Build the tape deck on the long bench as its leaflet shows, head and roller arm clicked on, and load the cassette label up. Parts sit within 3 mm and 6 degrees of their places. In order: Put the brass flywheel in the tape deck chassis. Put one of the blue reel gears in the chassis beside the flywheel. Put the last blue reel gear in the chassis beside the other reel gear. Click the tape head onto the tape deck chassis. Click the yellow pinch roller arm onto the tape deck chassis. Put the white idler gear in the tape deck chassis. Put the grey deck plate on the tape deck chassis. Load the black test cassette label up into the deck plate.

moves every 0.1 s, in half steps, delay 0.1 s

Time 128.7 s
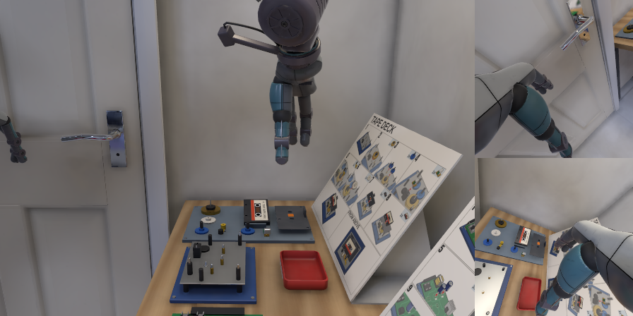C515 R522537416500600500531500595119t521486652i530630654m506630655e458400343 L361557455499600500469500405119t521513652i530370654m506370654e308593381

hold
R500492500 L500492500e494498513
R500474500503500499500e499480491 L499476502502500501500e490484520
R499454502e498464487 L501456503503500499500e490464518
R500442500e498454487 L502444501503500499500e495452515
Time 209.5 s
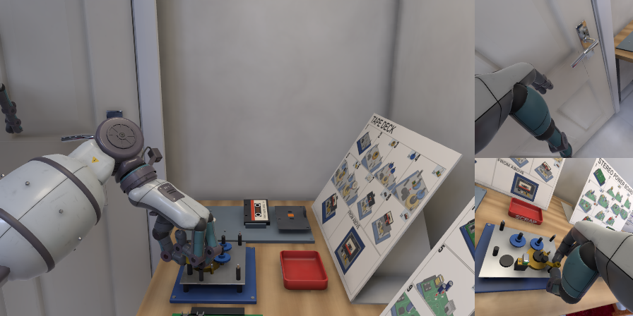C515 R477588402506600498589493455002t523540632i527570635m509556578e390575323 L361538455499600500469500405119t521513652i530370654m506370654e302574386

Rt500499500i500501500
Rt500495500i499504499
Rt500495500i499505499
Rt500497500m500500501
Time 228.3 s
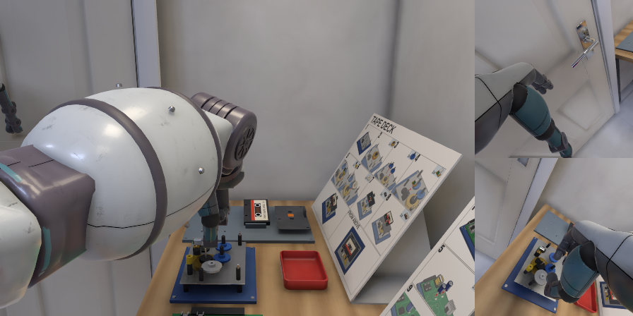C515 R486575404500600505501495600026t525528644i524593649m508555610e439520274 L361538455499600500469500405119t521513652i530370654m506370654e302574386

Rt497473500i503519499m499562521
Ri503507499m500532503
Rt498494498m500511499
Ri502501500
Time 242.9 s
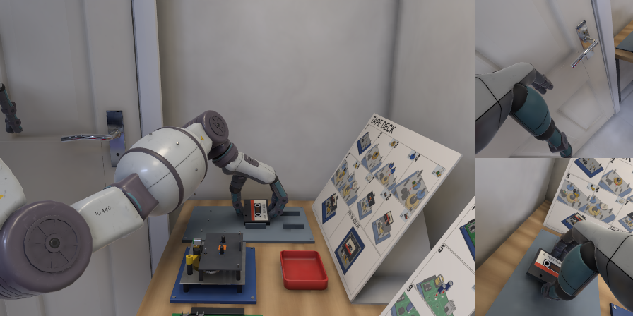C515 R509591477503598521600497500060t521516653i530596655m506597654e432559362 L361538455499600500469500405119t521513652i530370654m506370654e302574386

R502486507479500500500t501515499i500490499m500494499
R500486506477502501500
R500488500481502500500
R499492491487500500500
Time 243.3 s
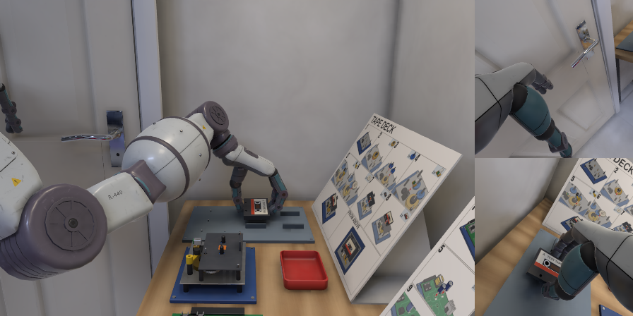C515 R509588478503600506600497499059t521517653i530596655m506596654e435556369 L361538455499600500469500405119t521513652i530370654m506370654e302574386

R498498480494500500500
R498500474497502501500
R498504479
R499504489
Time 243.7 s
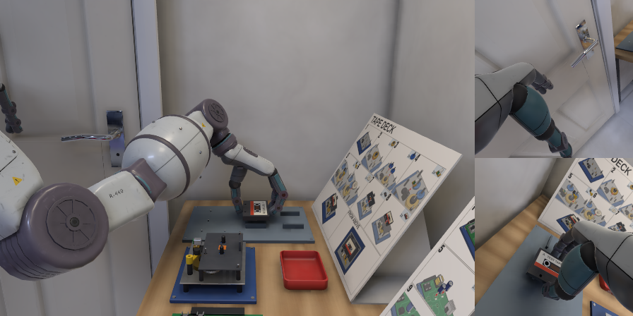C515 R509588473502600501600498499059t521517653i530596655m506596654e436556368 L361538455499600500469500405119t521513652i530370654m506370654e302574386

R501504496
hold
R500500500
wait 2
R500504500
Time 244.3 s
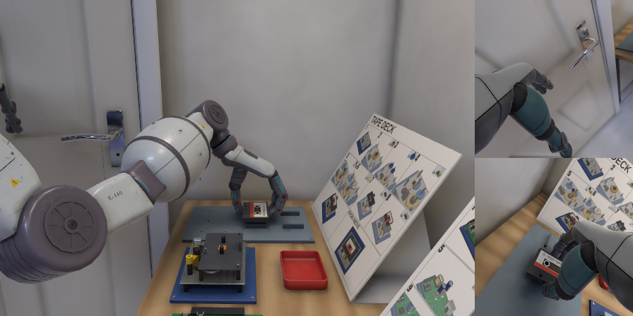C515 R509589473502600501600498499059t521517653i530596655m506596654e435556367 L361538455499600500469500405119t521513652i530370654m506370654e302574386

R500508500
R500510500
R500508500501500498500
hold
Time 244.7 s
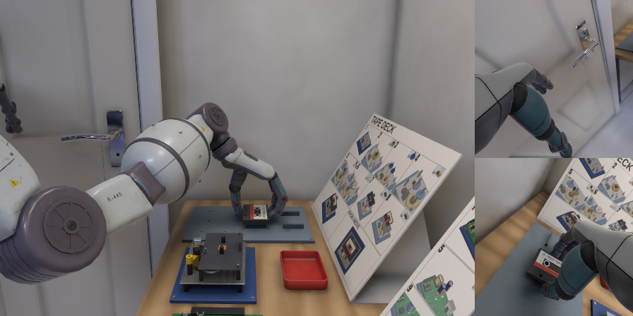C515 R509590473502600501600498499059t521517653i530596655m506596654e435556367 L361538455499600500469500405119t521513652i530370654m506370654e302574386

R500502500
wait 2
R500500500t500511499i500493499m500496499
Rt500504500i500497500m500499500
Rt500499500i500501500m500501500
hold
Rt500499500i500501500m500501500
Ri500501500m500501500
